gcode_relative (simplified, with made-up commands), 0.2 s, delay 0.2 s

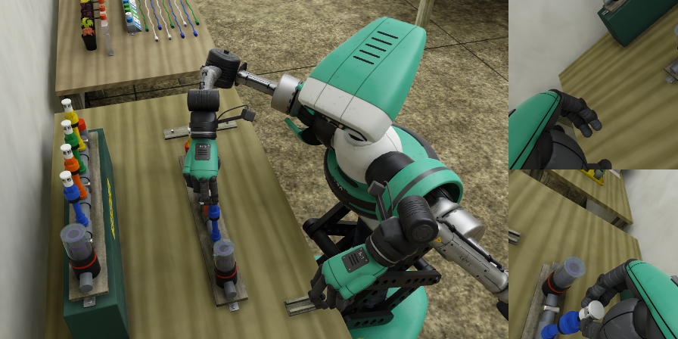R 496 -52 197, 1 3 -100, 50 87 3, 8, tips 15 35 124, 24 59 125, 6 58 125, -10 43 56, -22 42 51. L 419 334 244, 0 0 -100, -97 25 0, 35, tips 15 -22 124, 24 -72 125, 6 -72 125, -10 -40 66, -22 -39 59. Base. Camera 783 713 1001, -34 -66 -67, -88 47 -1

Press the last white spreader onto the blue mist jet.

T1 G91 G1 X0.3 Y0.0 Z-6.3 A0.0 B0.0 C0.0 S0.0
T2 G91 G1 X0.0 Y0.0 Z0.0 A0.0 B0.0 C0.0 S35.7
